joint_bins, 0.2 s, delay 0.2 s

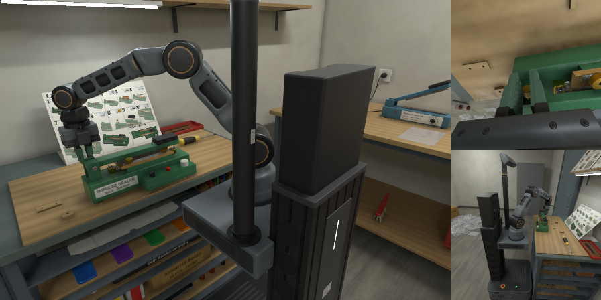R joints -47 30 82 0 68 49, 412 375 124, 0 0 -100, -4 -100 0, 14. Torso joints 430. Base. Camera -452 576 467, 68 -62 -39, -68 -74 -2

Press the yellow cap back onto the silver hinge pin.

128 128 128 128 128 128 18 128 128 128 128
